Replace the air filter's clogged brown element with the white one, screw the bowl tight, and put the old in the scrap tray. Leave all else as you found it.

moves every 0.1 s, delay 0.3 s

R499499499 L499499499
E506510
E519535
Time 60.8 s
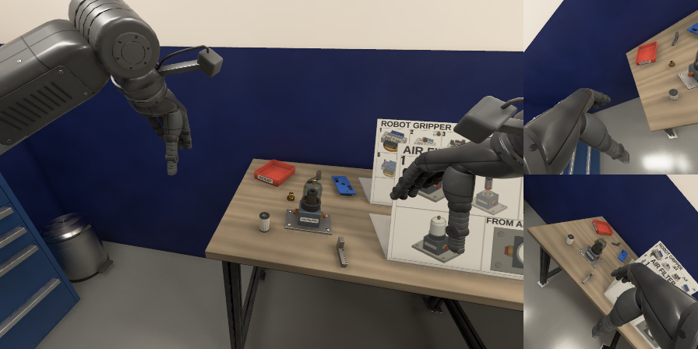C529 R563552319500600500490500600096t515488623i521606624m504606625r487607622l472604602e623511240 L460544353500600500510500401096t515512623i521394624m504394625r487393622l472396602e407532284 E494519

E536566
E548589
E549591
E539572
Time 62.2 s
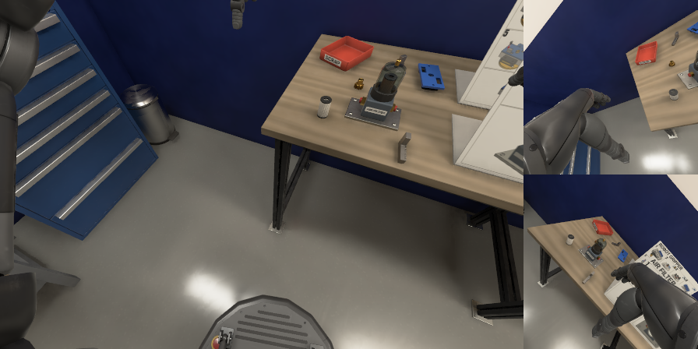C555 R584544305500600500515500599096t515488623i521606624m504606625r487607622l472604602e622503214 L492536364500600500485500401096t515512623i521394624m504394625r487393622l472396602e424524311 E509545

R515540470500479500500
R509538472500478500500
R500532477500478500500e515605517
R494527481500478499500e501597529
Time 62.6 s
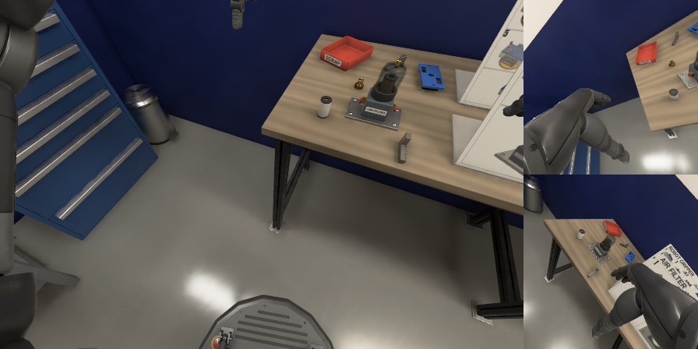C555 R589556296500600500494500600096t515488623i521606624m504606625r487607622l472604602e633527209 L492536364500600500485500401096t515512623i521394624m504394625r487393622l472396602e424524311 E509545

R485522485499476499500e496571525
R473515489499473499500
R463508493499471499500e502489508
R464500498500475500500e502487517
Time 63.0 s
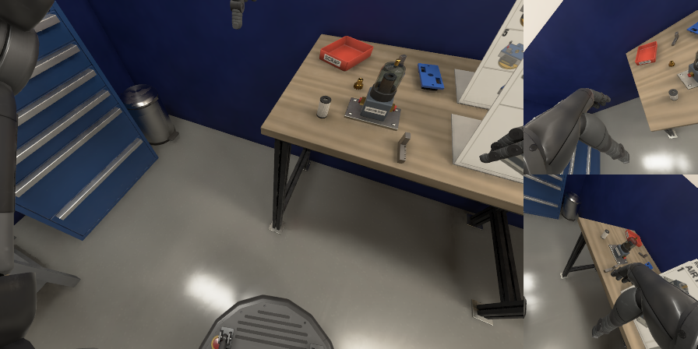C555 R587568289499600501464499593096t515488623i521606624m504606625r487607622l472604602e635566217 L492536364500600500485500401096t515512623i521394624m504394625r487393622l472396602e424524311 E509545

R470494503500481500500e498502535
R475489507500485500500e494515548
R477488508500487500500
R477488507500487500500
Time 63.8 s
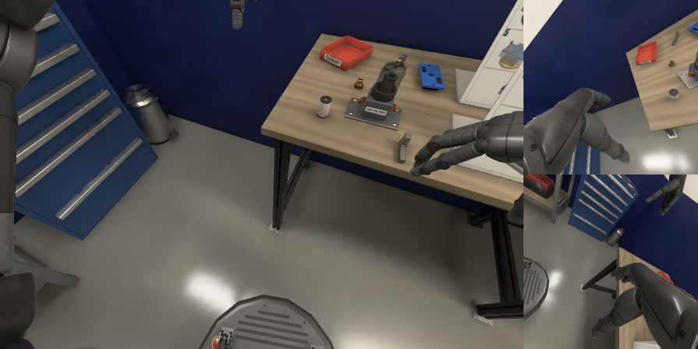C555 R566566291500600500423500564096t515488623i521606624m504606625r487607622l472604602e633567239 L492536364500600500485500401096t515512623i521394624m504394625r487393622l472396602e424524311 E509545

R478488506500488500500e490486521
hold
R499498499
hold
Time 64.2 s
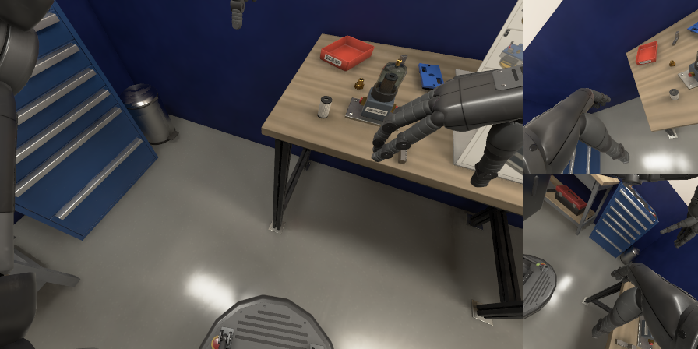C555 R552558296501600500408501539096t515488623i521606624m504606625r487607622l472604602e623565263 L492536364500600500485500401096t515512623i521394624m504394625r487393622l472396602e424524310 E509545

hold
hold
hold
R499498498
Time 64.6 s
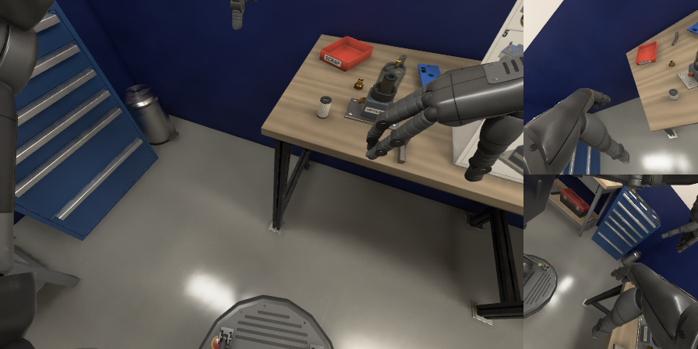C555 R551557296501600500407501537096t515488623i521606624m504606625r487607622l472604602e622563265 L492536364500600500485500401096t515512623i521394624m504394625r487393622l472396602e424524311 E509545

hold
hold
hold
B501500499
B507502493
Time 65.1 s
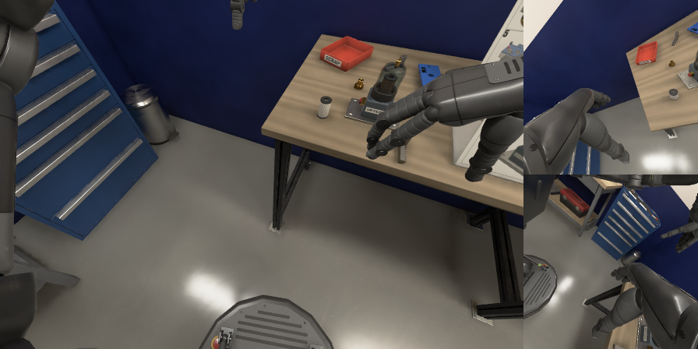C555 R551557296500600500407500537096t515488623i521606624m504606625r487607622l472604602e622563265 L492536364500600500485500401096t515512623i521394624m504394625r487393622l472396602e424524311 E509545

B517505483
B528507473
B538509465
B546511457
B553512450
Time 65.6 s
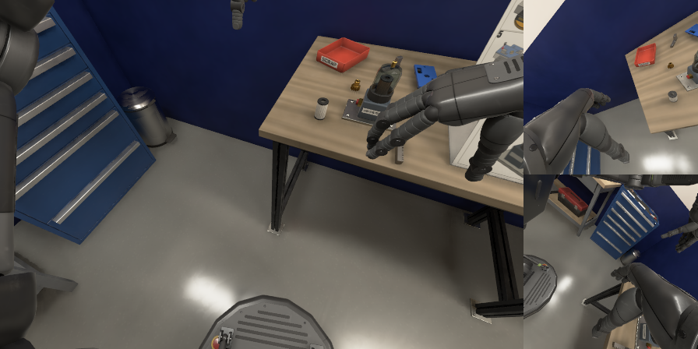C555 R551557297500600501407500537096t515488623i521606624m504606625r487607622l472604602e622563266 L493536364500600500485500401096t515512623i521394624m504394625r487393622l472396602e424524312 E509545

B557513446
B561514443
B562514442
B561513442
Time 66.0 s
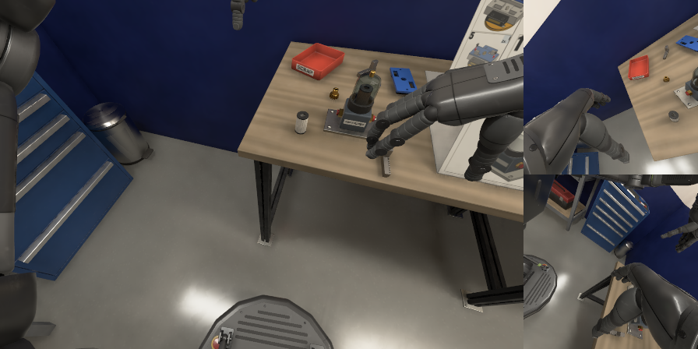C555 R551557297501600500407501537096t515488623i521606624m504606625r487607622l472604602e622563265 L493536364500600500485500401096t515512623i521394624m504394625r487393622l472396602e424524311 E509545

B559513444
B554512449
B548511455
B539510462
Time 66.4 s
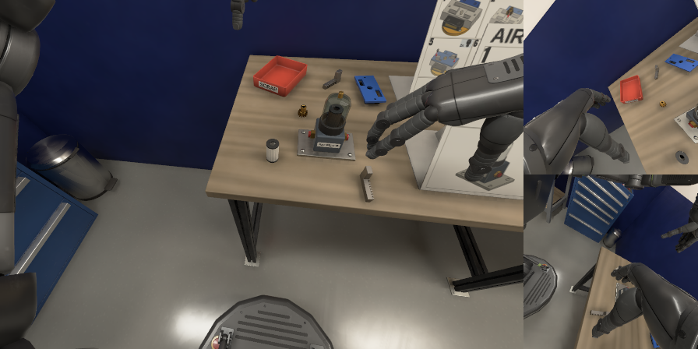C555 R551557296501600500407501537096t515488623i521606624m504606625r487607622l472604602e623563265 L493537364500600500485500401096t515512623i521394624m504394625r487393622l472396602e426524315 E509545

B531508470
B521505480
B511503490
hold
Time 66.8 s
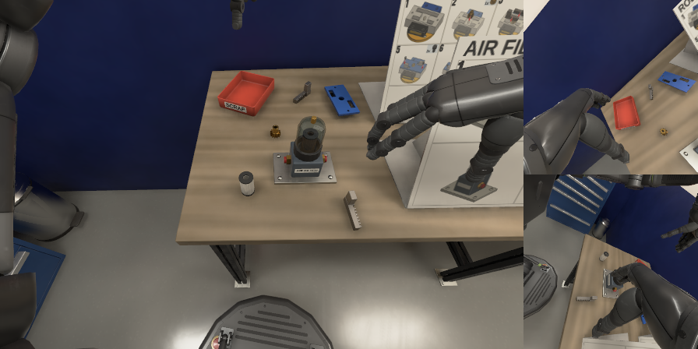C556 R551557296500600500407500537096t515488623i521606624m504606625r487607622l472604602e622563264 L492536363500600500485500401096t515512623i521394624m504394625r487393622l472396602e424523310 E509545

hold
hold
hold
hold
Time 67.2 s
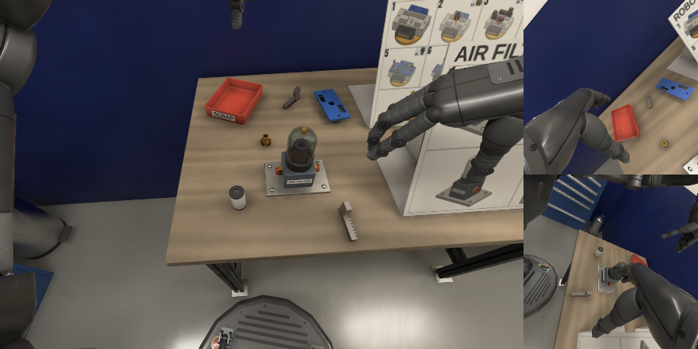C555 R551557296500600500407500537096t515488623i521606624m504606625r487607622l472604602e622563264 L492536363500600500485500401096t515512623i521394624m504394625r487393622l472396602e424523310 E509545

hold
hold
hold
R486499501500505500500t500504501i500497501m500496500r500496500l500497502 L499499499
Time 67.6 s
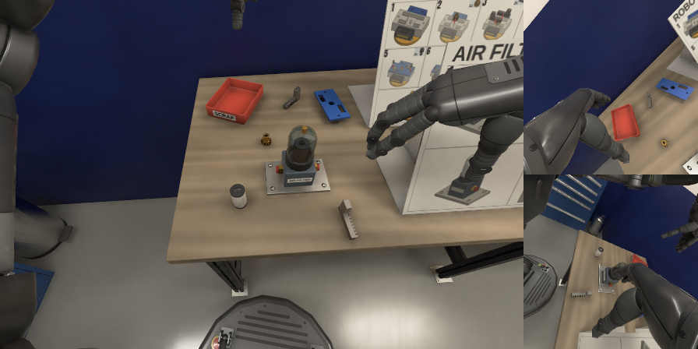C555 R551557296500600500407500537096t515488623i521606624m504606625r487607622l472604602e622563265 L492536364500600500485500401096t515512623i521394624m504394625r487393622l472396602e424524311 E509545

R472499504500510500500t500509501i500491501m500491500r500491500l500493504
R457499506500514500500t500511501i500489501m500488500r500488500l500491504
R449499507500517500500t500512500i500488500m500488500r500488500l501491504
R444501508501519500500t500512500i500489500m500488500r500488500l501492503
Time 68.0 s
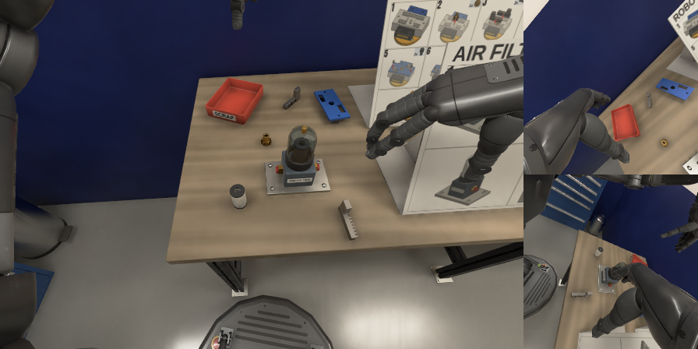C555 R548557297500600500409500541096t515490624i521604625m504604625r488604622l472603603e620562268 L492536364500600500485500401096t515512623i521394624m504394625r487393622l472396602e424524311 E509545

R444503508501520500500t500512500i500489500m500488500r500488500l500491502
R445508507501520500500t500506500i500498500m500499500r500494500l500494502
R446513507501520501500t501519499i500491500m500496500r500495500l500494501
R448519507501519501500t500503500i500497500m500496500r500497500l500496500
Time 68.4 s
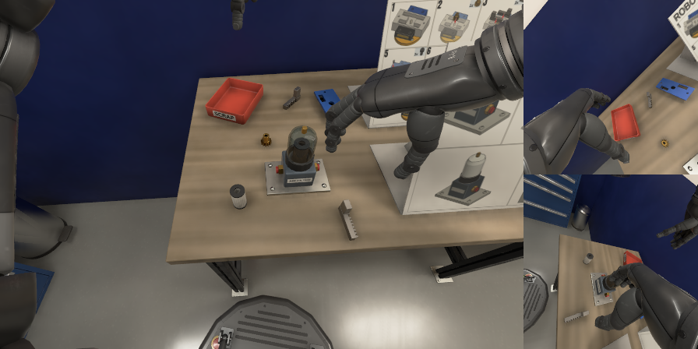C555 R531558300501600499419501558073t515503624i521590625m504591625r488591622l473593608e611557278 L493536364500600500485500401096t515512623i521394624m504394625r487393622l472396602e424524311 E509545

R449523508501518501500t500509500i500494500m500495500
R450526507500518500500t499494500i500500499m500497500e453493521
R452527506500518500500e458480516
R457529506501516500500t500495500i500501500m500499500e463480512
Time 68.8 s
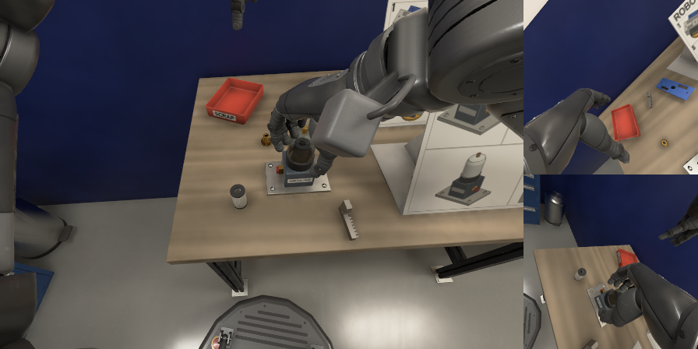C555 R510563303500600500437500578050t516518624i521581626m504584625r488583622l473584610e594552291 L493536364500600500485500401096t515512623i521394624m504394625r487393622l472396602e424524311 E509545

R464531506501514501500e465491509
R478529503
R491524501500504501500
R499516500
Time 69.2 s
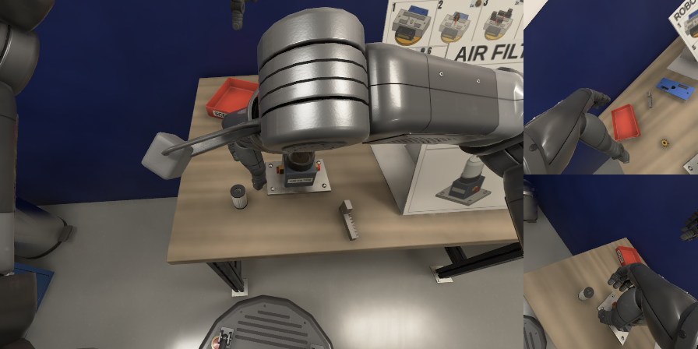C555 R490575306501600500459500591054t515513624i521581625m504581625r488581622l472583609e574545299 L493536364500600500485500401096t515512623i521394624m504394625r487393622l472396602e425524311 E509545

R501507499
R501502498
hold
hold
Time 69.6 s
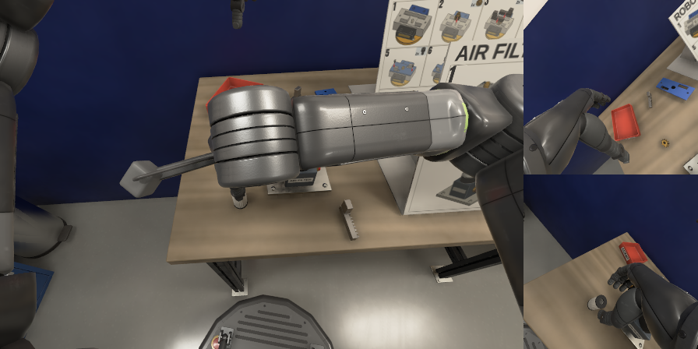C555 R485584307500600500464500593054t515513624i521581625m504581625r488581622l472583609e571549299 L493536364500600500485500401096t515512623i521394624m504394625r487393622l472396602e424523310 E509545

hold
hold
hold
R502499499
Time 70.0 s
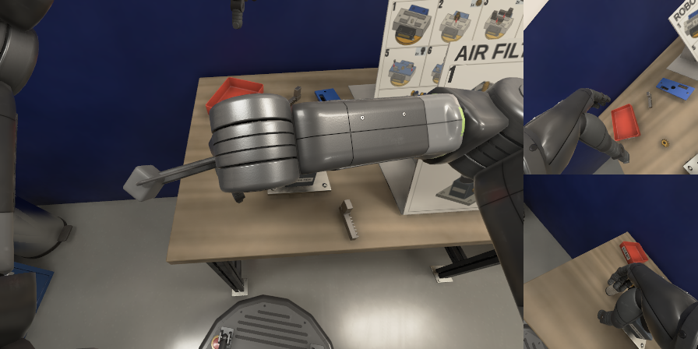C555 R485584307500600500464500593054t515513624i521581625m504581625r488581622l472583609e571549299 L493536364500600500485500401096t515512623i521394624m504394625r487393622l472396602e424523310 E509545

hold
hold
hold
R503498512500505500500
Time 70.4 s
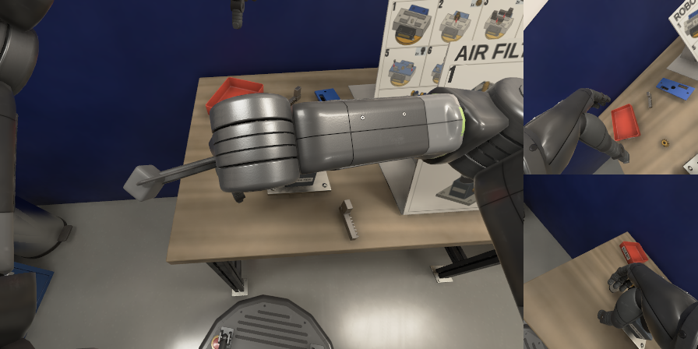C555 R486584307500600500464500593054t515513624i521581625m504581625r488581622l472583609e572549299 L493536364500600500485500401096t515512623i521394624m504394625r487393622l472396602e424523310 E509545

R505498526501509500500
R507499537501513499500
R508500538500514500500
R507503536500513500500
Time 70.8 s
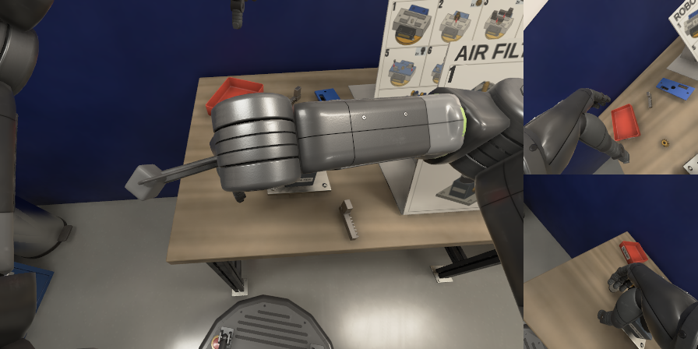C555 R486584310500600500468500595054t515513624i521581625m504581625r488581622l472583609e572549299 L493536364500600500485500401096t515512623i521394624m504394625r487393622l472396602e424523311 E509545

R506508532501512500500
R504517520e499507500
R502525507501503500500e501511499
R501525500
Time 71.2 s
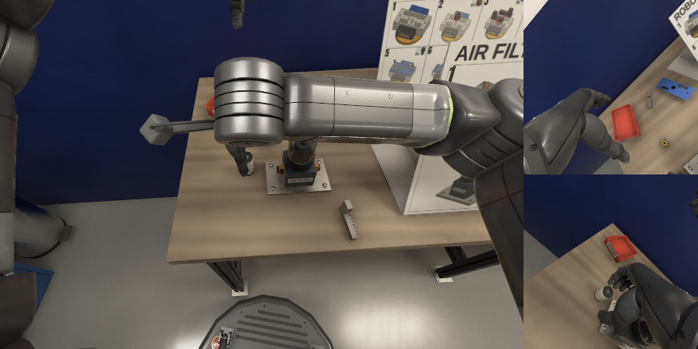C555 R489585324500600500485500599054t515513624i521581625m504581625r488581622l472583609e571550299 L493536364500600500485500401096t515512623i521394624m504394625r487393622l472396602e424523310 E509545

R501521498
R501513498
R501506499
hold
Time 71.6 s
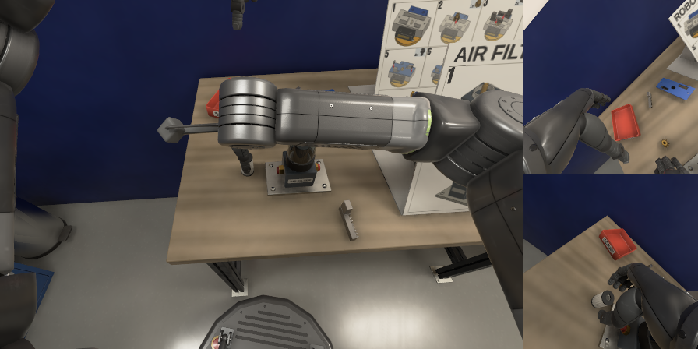C555 R489594329501600500489500599054t515513624i521581625m504581625r488581622l472583609e571555299 L493537364500600500485500401096t515512623i521394624m504394625r487393622l472396602e424524311 E509545

hold
hold
Rt500506500i500494500m500494500r500494500l500494500 Lt500495501i500505501m500506500r500506500l500504502
Rt500511500i500489500m500489500r500489500l500488500 Lt500489501i500511501m500511500r500511500l500508504
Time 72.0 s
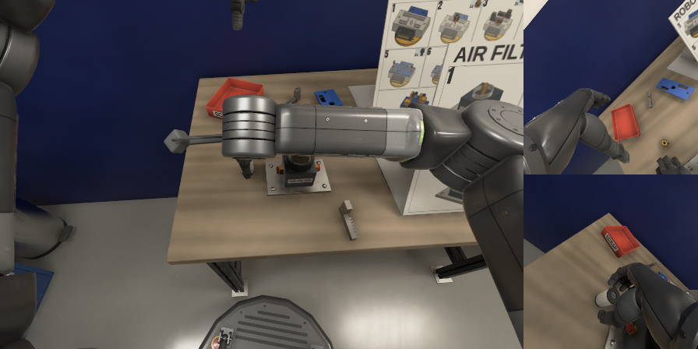C555 R490597329501600501489499599054t515513624i521581625m504581625r488581622l472583609e571556299 L493537364500600500485500401096t515512623i521394624m504394625r487393622l472396602e424524311 E509545

Rt500512500i500488500m500488500r500488500l500487500 Lt500489501i500512501m500512500r500512500l500508504
Rt500511500i500488500m500488500r500488500l500488500 Lt500489500i500511500m500511500r500511500
Rt500510500i500489500m500489500r500489500l500495500 Lt500491501i500503500m500502500r500506500l501505502
Rt500509500i500494500m500494500r500495500l500495500 Lt500498500m500501500r500501500l501505502
Rt500500499i500498499m500500499r500494500l500494500 Lt500495500i500502500m500501500r500502500
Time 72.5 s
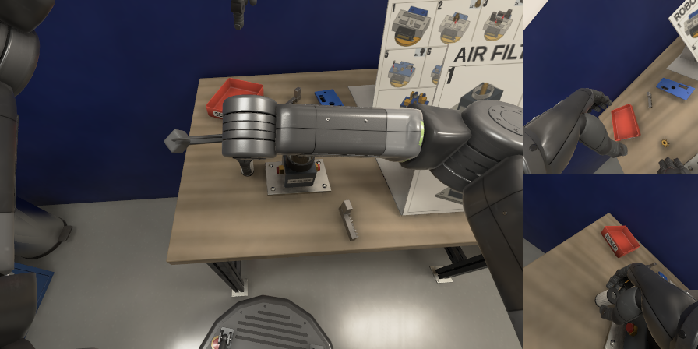C555 R490597329501600501489499599029t515524624i521568626m504568626r488569622l472569609e571556299 L493537364500600500485500401078t515500624i521408626m504406625r488406622l472404606e424524311 E509545

Rt501512496i500493497m500498498 Lt500486500i500508501m500506500
Rt502523491i499487495m500494497 Lt500499500i500501500m500501500r500502500
Rt503531488i499483494m500492497 Lt500504500i500499500m500501500
R500493499t503529489
